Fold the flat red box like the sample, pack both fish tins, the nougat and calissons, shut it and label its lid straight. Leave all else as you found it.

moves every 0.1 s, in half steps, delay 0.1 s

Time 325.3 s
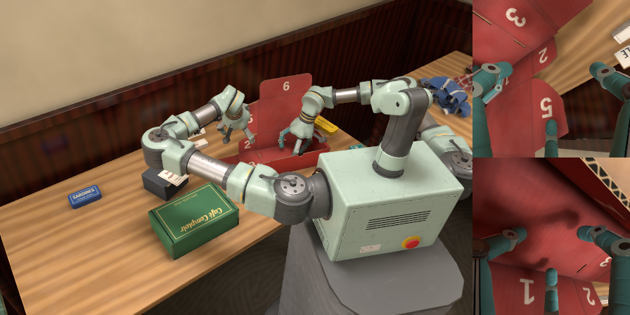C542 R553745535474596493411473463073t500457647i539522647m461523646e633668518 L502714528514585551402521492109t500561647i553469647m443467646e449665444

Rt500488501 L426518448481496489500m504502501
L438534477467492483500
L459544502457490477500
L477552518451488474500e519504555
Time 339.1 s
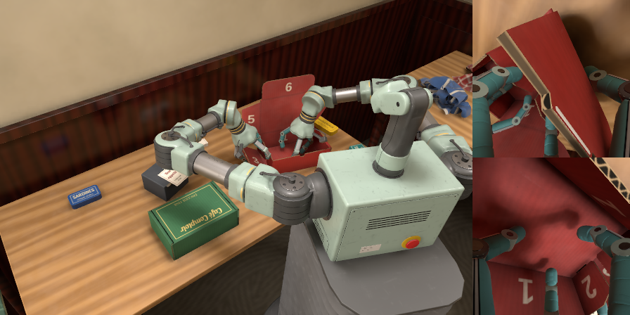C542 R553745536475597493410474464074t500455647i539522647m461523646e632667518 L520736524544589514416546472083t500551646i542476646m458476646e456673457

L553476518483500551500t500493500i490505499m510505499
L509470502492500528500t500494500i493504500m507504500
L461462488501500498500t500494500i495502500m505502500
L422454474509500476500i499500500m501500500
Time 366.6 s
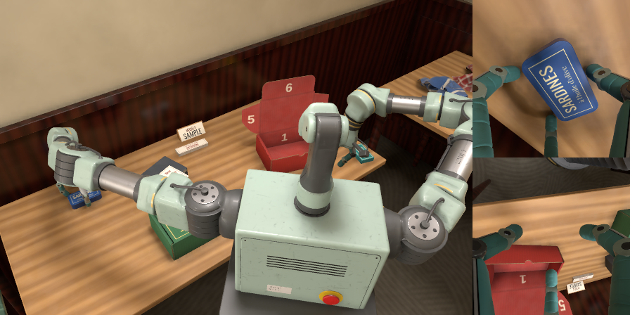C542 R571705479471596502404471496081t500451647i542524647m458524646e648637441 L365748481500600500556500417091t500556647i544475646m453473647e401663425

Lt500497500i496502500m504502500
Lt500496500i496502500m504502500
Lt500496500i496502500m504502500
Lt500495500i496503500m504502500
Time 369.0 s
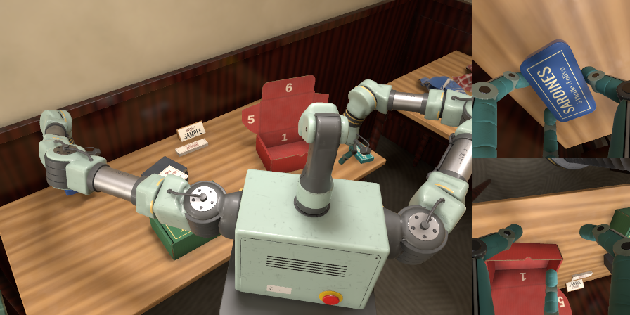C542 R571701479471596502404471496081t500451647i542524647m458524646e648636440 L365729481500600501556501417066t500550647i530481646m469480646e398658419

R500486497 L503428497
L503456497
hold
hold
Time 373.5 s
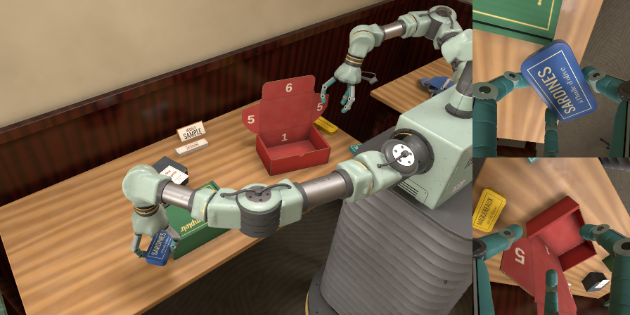C542 R591700551478596480436471429081t500451647i542524647m458524646e673635578 L446718408500600500597500478066t500550647i530481646m468481646e513656385

R509498492 L574498589500558500500
R509496492 L584498599500566500500
R508498491 L587500605500570500500
R508498491 L590502607501572498500
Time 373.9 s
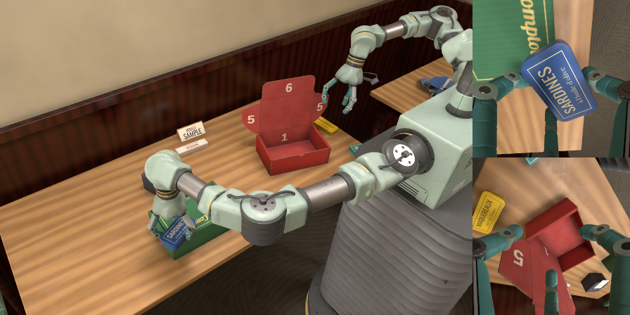C542 R593699550478596480436471429081t500451647i542524647m458524646e673635578 L458719423499600500585500447066t500550647i530481646m468481646e515657381

R509498489 L589502609501574498500
R510498488 L592500608501574498500
R510496488 L592500608500574500500e481478544
R510498488 L590500607500572500500
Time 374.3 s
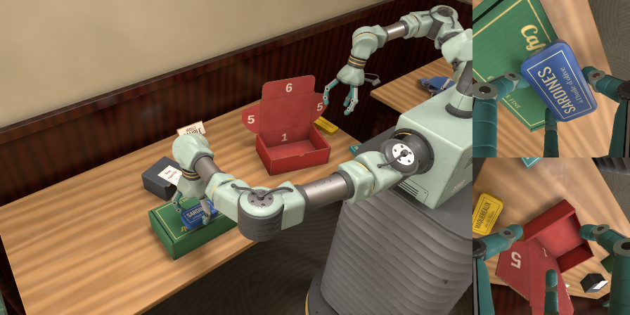C542 R593700548478596480436471429081t500451647i542524647m458524646e674635578 L472720442500600500555500416066t500550647i530481646m468481646e514656383

R509498489 L589500609500572500500
R510498488 L589500609501572498500
R510498488 L590502607500572497500
R510498488 L590500607501568498500
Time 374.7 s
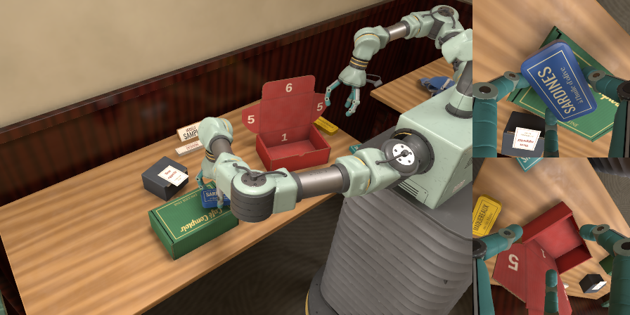C542 R595700546478596480436471429081t500451647i542524647m458524646e674634578 L487720460499600500515500401066t500550647i530481646m468481646e510652392

R510498488 L590500607500566500500e477472596
R510498488 L589500609500564500500e480474608
R510498488 L589502609500562500500e485472615
R510498488 L589502609501560498500
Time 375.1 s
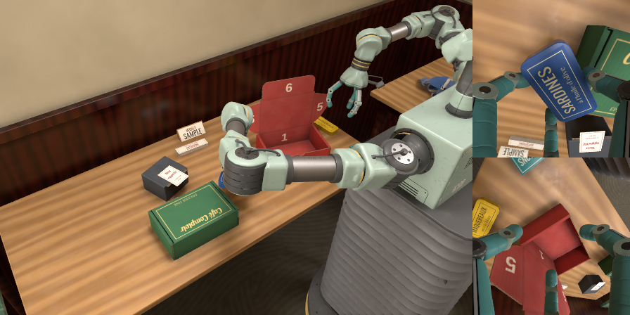C542 R596700544478596480436471429081t500451647i542524647m458524646e675634578 L501721479500600500477500403066t500550647i530481646m468481646e506648408

R509498489 L590502607501558498500
R509496489 L590500607500558500500i499509498m501507499
R509498489 L590500607500558500500
R509498489 L589500609500558500500
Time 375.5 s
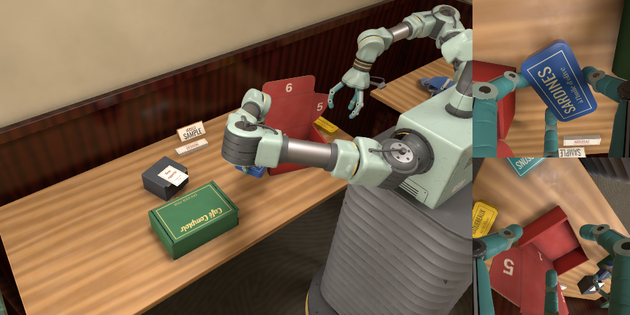C542 R597699543478596480436471429081t500451647i542524647m458524646e675634578 L516722497500600500445500416066t500550647i530481646m468481646e505645427

R509498489 L589502609501558498500
R509498489 L589502609501556498500
R508498491 L589502606500556500500e540496627
R508498491 L584500599502554501500e544496618
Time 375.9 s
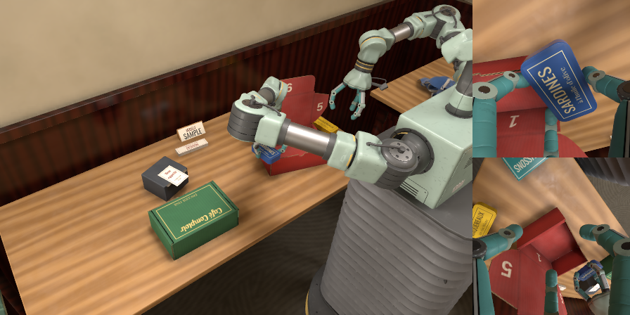C542 R598700541478596480436471429081t500451647i542524647m458524646e676634578 L530723516500600499421500439066t500550647i530481646m468481646e508644449

R508496491 L576500590502550501500e548496608
R507498488 L565500578501542498500
R506496490 L554500563501536498500
L536498541
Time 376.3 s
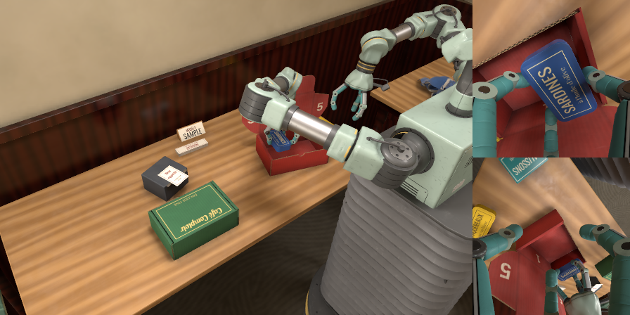C542 R599700540478596480436471429081t500451647i542524647m458524646e676634578 L542724531500600499407500464066t500550647i530481646m468481646e515643468

L519498518502512501500
hold
hold
hold
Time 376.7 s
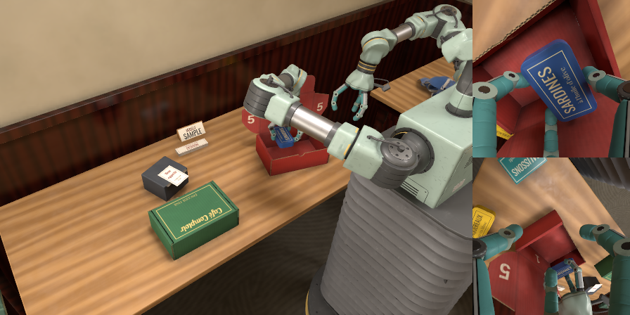C542 R599699539478596480436471429081t500451647i542524647m458524646e676634578 L546724535500600500404500471066t500550647i530481646m468481646e519644473

hold
hold
R500498497 L498496499
R498498496 L497496497
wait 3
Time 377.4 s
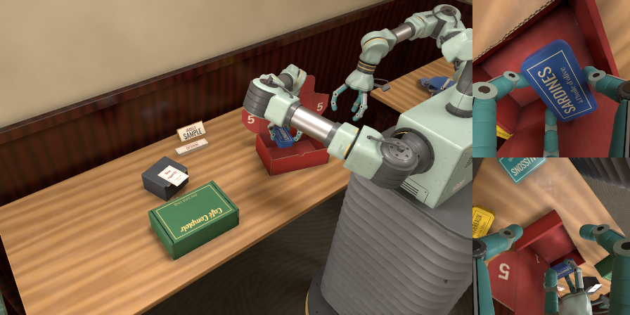C542 R599699539478596480436471429081t500451647i542524647m458524646e676634578 L545724535500600500404500471066t500550647i530481646m468481646e518644473

hold
L503516497500498500500
L502536494
L502554494
L501558496500498500500
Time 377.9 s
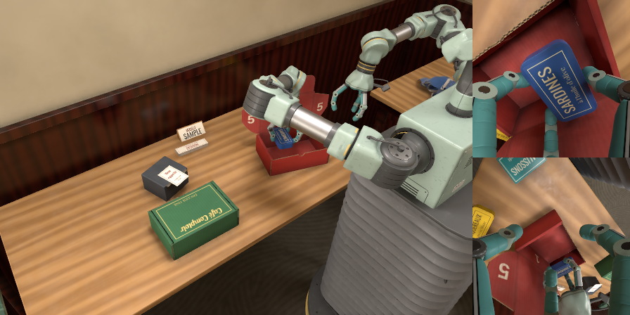C542 R599699539478596480436471429081t500451647i542524647m458524646e676634578 L545726535500600500404500471066t500550647i530481646m468481646e518645473

L501560498
L501560498
L503558497
L503554497
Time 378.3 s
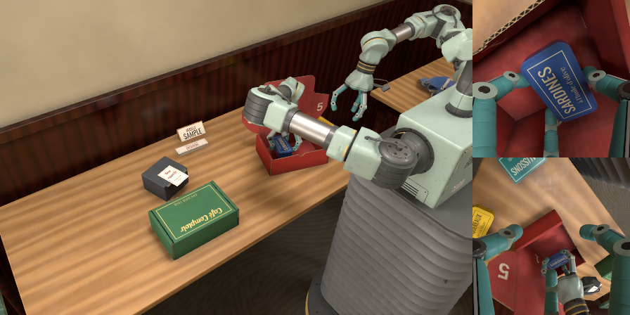C542 R599699539478596480436471429081t500451647i542524647m458524646e676634578 L545737535500600500405500470066t500550647i530481646m468481646e518652475

L503546497
L501536498
L500522497
hold
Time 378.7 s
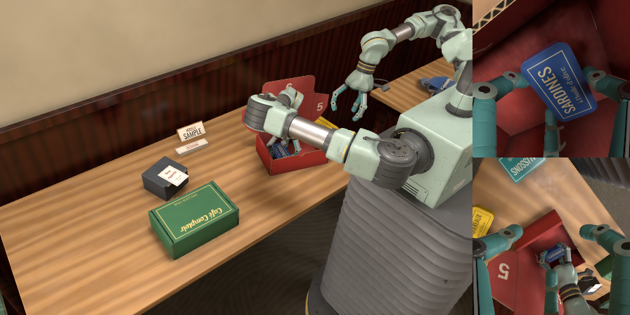C542 R599699539478596480436471429081t500451647i542524647m458524646e676634578 L545746535500600500405500470066t500550647i530481646m468481646e518658476

hold
hold
R518512507501500498500t500492500i508504500m493504500 L501480498t500493500i499504500m501504500
R536526517503502497500t500490500i509505500m491505500 L500460497t500499500i500500501m501500500
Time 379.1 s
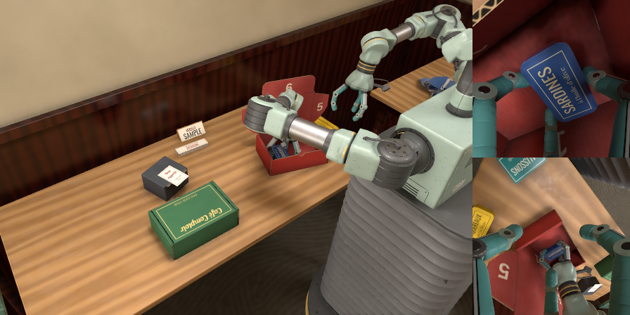C542 R599699539478596480436471429082t500451647i542524647m458524646e676634578 L545747534500600500405500470066t500550647i530481646m468481646e518659476

R558542528 L503430497t500501500i501499500m499499500
R571552536504504495500 L502408494t500503500i503499500m497499500
R580560541504504495500 L501390490t500504500i504499499m496499500
R582564548506504492500i501501500e571530502 L491384482t500507500i511495500m489495500
